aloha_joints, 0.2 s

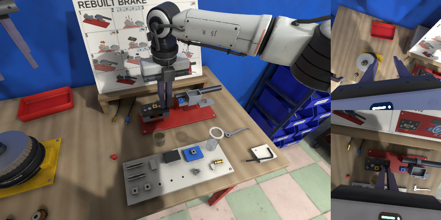R joints 96 5 -95 66 -83 89 -136, 523 2 103, 0 0 -100, 28 -96 0, 8. L joints 124 57 -97 103 -82 107 -92, 455 341 286, 18 18 -97, 70 -71 0, 58. Torso joints 334. Base. Head 0 48. Camera 149 0 482, 67 0 -74, 0 -100 0
[2.172, 1.003, -1.695, 1.793, -1.438, 1.869, -1.612, 0.45, 1.668, 0.091, -1.651, 1.157, -1.455, 1.546, -2.367, 0.06, 0.334, 0.000, 0.000, 0.000, 0.000, 0.836]

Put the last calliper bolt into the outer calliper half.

[2.173, 1.003, -1.695, 1.792, -1.437, 1.871, -1.612, 0.45, 1.676, 0.090, -1.684, 1.159, -1.434, 1.521, -2.290, 0.00, 0.334, 0.000, 0.000, 0.000, -0.001, 0.836]
